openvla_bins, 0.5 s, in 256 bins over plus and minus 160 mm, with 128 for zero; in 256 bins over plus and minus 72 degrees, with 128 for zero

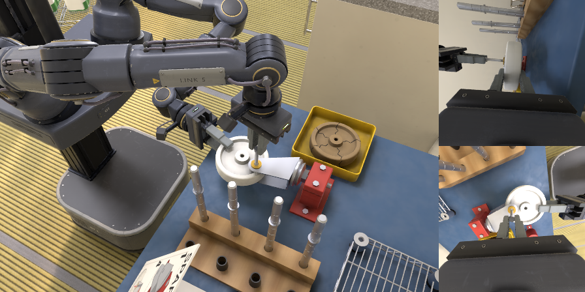R 80 0 765, 3 60 80, -74 -52 42, 12. L 19 6 879, 70 56 -44, 3 60 80, 32. Base. Camera 778, -3 -60 -80

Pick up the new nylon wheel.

128 128 128 128 128 128 0 135 133 123 128 128 128 0 128 128 128
